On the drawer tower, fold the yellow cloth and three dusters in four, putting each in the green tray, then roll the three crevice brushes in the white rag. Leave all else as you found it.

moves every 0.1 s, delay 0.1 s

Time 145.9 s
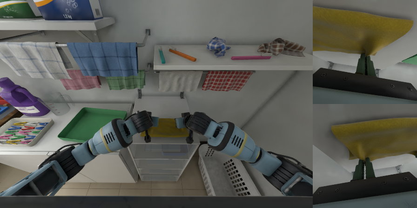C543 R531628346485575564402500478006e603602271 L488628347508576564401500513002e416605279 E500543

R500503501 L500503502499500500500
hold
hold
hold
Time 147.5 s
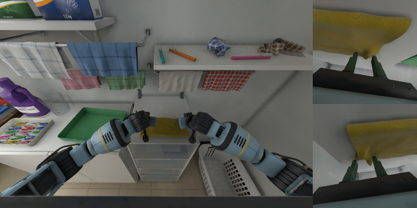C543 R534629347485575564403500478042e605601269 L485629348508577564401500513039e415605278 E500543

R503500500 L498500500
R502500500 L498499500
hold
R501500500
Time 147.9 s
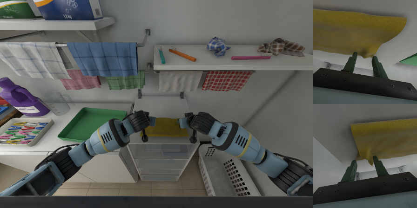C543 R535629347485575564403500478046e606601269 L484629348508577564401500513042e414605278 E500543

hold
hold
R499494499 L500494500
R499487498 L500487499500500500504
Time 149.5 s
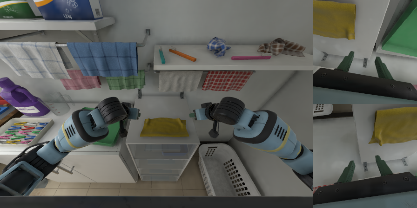C543 R551608341488579560402500481059e617590268 L464608340508578562401500512060e398598276 E500543

R509499498 L489499498
hold
hold
hold
R495501502498501500497
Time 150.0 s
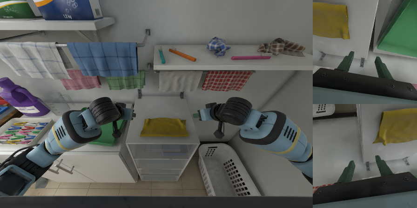C543 R554608340489579561402500481059e621588265 L460608339508579561401500513060e393597273 E500543

R489502504497502500500
R482503506497503500494
R479505508496503499486 L499500500
R477508508495503499500
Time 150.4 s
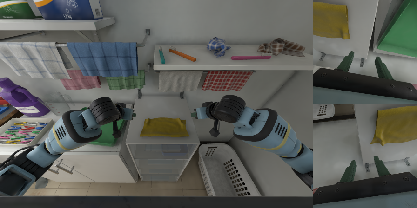C543 R550609342490581558401500484050e616590269 L460608339508579561401500512060e393597273 E500543

R477509508495504499492
R478512508495504500500
R479513508495503500492
R481514508495503499500
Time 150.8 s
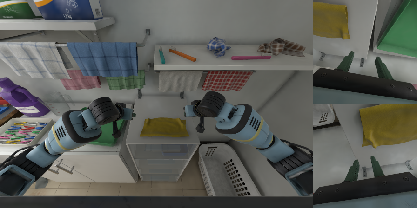C543 R540613345494585552401500489034e605593277 L459608339508579561401500512060e393597273 E500543

R482514508495503499496e479501513
R483517507497503500500
R485519507
R491521504
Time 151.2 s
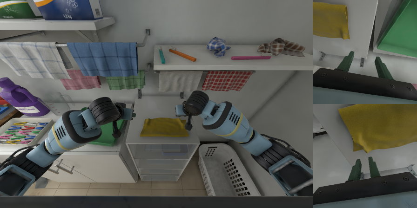C543 R532620348497588547400500494022e595594282 L460608339508578561401500512060e393597273 E500543

R497520502500500500500
R500517500
R500513500
hold
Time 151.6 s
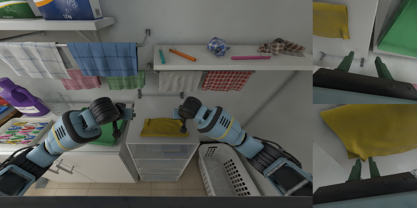C543 R530628350497588547400500494022e593598281 L460608339508579561401500512060e393597273 E500543

R500503500
hold
R500500500
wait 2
R500500500
R500501500
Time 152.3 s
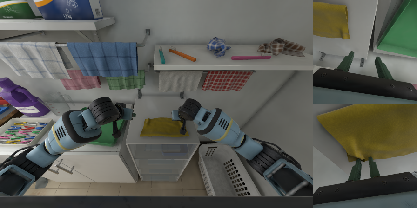C543 R530630350497588547400500494022e593598281 L459608339508579561401500512060e393597273 E500543

hold
R500502500
hold
R500502500499500500505
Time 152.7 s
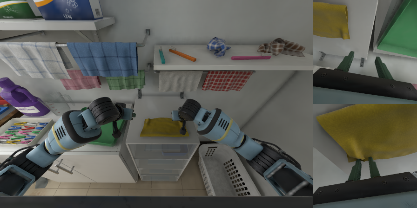C543 R530630350497588547400500494022e593598280 L459608339508579561401500512060e393597273 E500543

R501501500
R503501500500500500506
R504501500
R504501500500500500505
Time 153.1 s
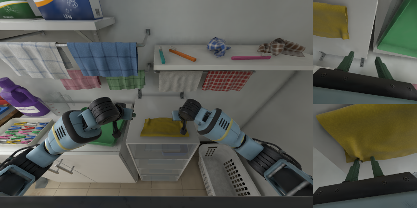C543 R531630350497589546400500494032e593599280 L460608339508579561401500512060e393597273 E500543

R504501500
R503501500500500500505
R503501500
R504501500500500500506
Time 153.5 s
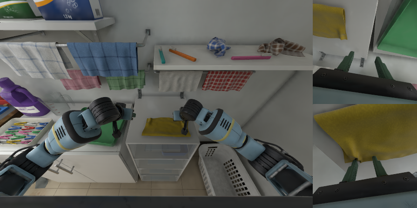C543 R532630350497588547400500494042e594598280 L460608339508579561401500512060e393597273 E500543

R504501500
R504501500500500500505
R503501500
R503501500
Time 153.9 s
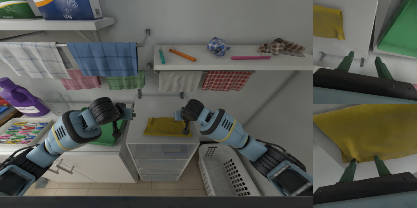C543 R534630350497588547400500494053e595598279 L460608339508579561401500512060e393597273 E500543

hold
R501502500
hold
R501501500
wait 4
R500502500500500499500
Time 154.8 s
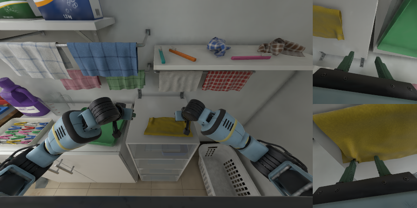C543 R534630350497588547400500494053e596598279 L460608339508579561401500512060e393597273 E500543

R500502500500500498500
R501503500499500497500
hold
hold
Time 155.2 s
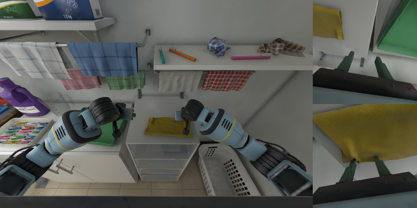C543 R534631350500589547400503494053e595598280 L460608339508578561401500512060e393597273 E500543

R501502500500500499500
hold
R501503501500500499505
R502503501
R503503500499500500510
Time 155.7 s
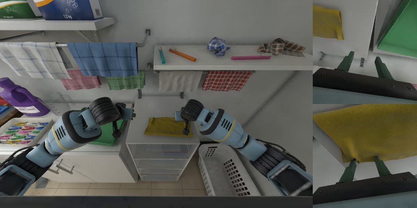C543 R534631350500588547400503494054e595598280 L460608339508579561401500512060e393597273 E500543

R503503500
R503502500500500499505
R504502500
R504503500500500499505
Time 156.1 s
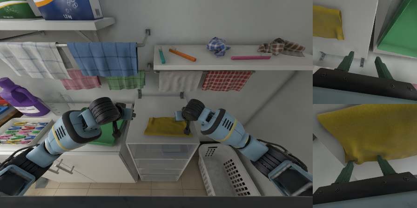C543 R536630350500588547400503494068e596598279 L460608339508579561401500512060e393597273 E500543

R504503500
R503503500
hold
hold
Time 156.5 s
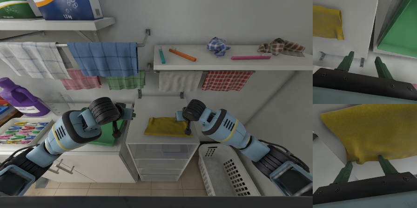C543 R536631350500588547400503494074e597598279 L460608339508578561401500512060e393597273 E500543

hold
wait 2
R502500500499500500497 L506501500499500501500
R503497500499500501500 L513503500498500501505
R503493501499499504495 L520504501497499500500
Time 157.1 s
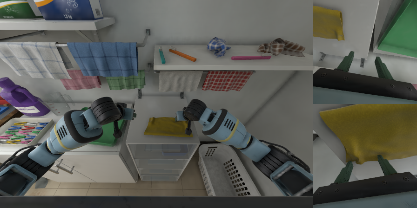C543 R537630350499589546400502494071e597598279 L461608339507579561401500512060e394597274 E500543

R502489500498499505490 L524505500496499500504
R502489500498499506500 L528506500496499501500
R503489500498498507494 L529507500496499501504e527500514
R504491500498498507500 L530507500496499501500e527499513
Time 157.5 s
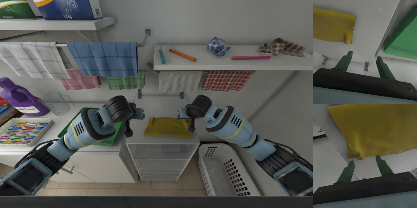C543 R538626350492589544400494492055e599597278 L472611340506582556401500511072e404599279 E500543

R503491500498499507495 L530507499495499501503
R504494500498499507500 L530507500495499500500
R504496500498498507488 L530508500496499500500
R505497499498497509500 L533508500497500500500
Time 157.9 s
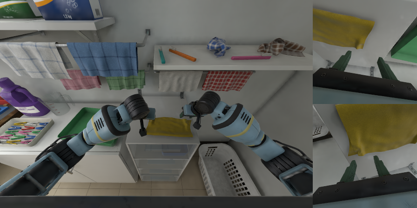C543 R540623350481589541402484491043e603596277 L485614340504586551400500509075e416598284 E500543

R506497497498496510489 L535507500497500500503
R507498495498495511500 L537507501497499500500
R507499494498495512488 L538507502498499501500
R508499493497496512500 L536508502498500500500
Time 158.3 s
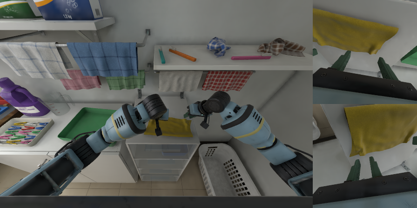C543 R542622348465587536406469485020e608596272 L500617340504588546400500508078e430598287 E500543

R507499493497496511492 L532509502498500500500e528494503
R505499494497495511500 L526511501497500500500e523494502
R504500495498495511495 L520512501497499500503
R502501497498496508500 L511515501
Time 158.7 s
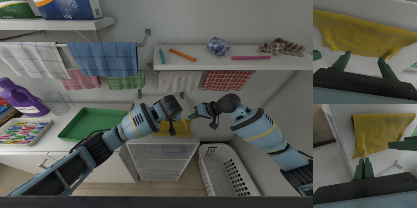C543 R545621345449581529414453481000e612597267 L513621341503590543400499508078e443596288 E500543

R501502499499498505500 L504518500
R500502500 L500519500
L500516500
R500501500 L500509500
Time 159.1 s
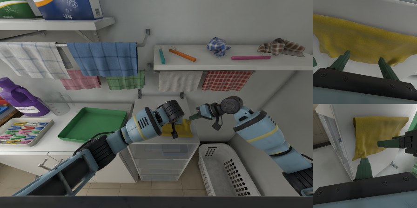C543 R545622345443578527418447479000e613598265 L515629341503591542400500507081e446597287 E500543

hold
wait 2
L500501500
L500502500
L500503500
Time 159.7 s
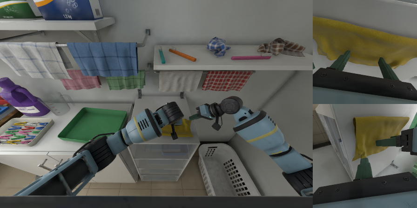C543 R545622345443578527418447479000e613598265 L515630341503591542400500507081e446598286 E500543

L500504500499500500497
hold
hold
hold
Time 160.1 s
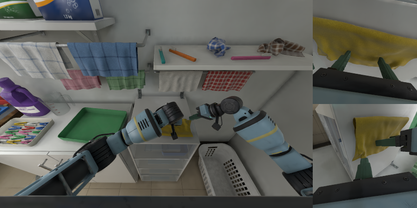C543 R545622345443578527418447479000e613598265 L515631342503591542400500507078e446599286 E500543

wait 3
R499501503
R498502505
R498504507
R497505508500500501500
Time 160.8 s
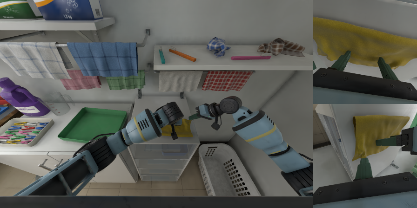C543 R545623346443578527418447479000e612598266 L515631342503591542400500507078e446599286 E500543

R497507507
R497508504
R498509502
R498509501
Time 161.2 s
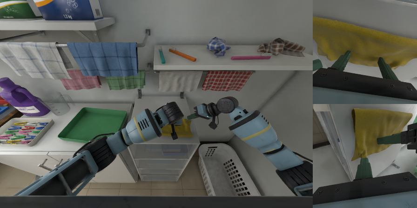C543 R544625348443577527418446479000e610599267 L515631342503591542400500507078e446599286 E500543

R498508500
R499507500
hold
hold
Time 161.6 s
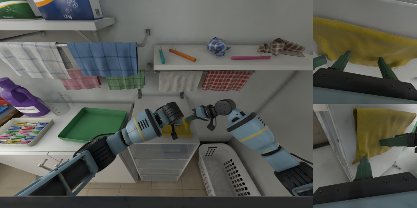C543 R543629348443577527418446479000e609600266 L515631342503591542400500507078e446599286 E500543

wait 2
R500501501
hold
R500501500
R500501500
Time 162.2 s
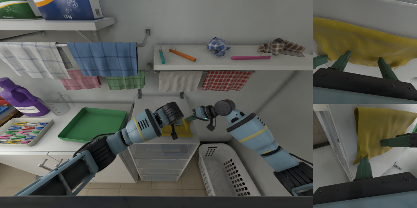C543 R543629349443577527418446479000e609600266 L515631342503591542400500507078e446599286 E500543

hold
R500501500
R500502500
R501502501
R503501501
R504501501
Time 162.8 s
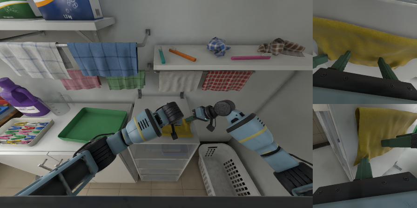C543 R543630349443577527418446479000e609600266 L515631342503591542400500507078e446599286 E500543

R505501501
R505501501
R505501500
R505501500
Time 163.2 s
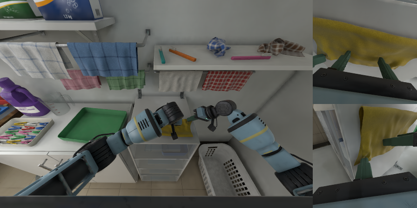C543 R545630349442577527418446479000e610600266 L515631342503591542400500507078e446599286 E500543

R505501501
R505501501
R505501501
R505501501
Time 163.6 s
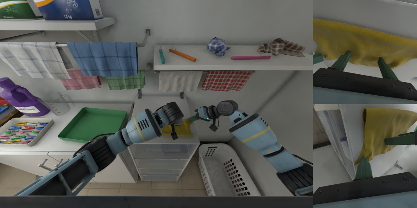C543 R547630349442577527418446479000e611600265 L515631342503591542400500507078e446599286 E500543

R506501501
R506501501
R505501501
R504501501
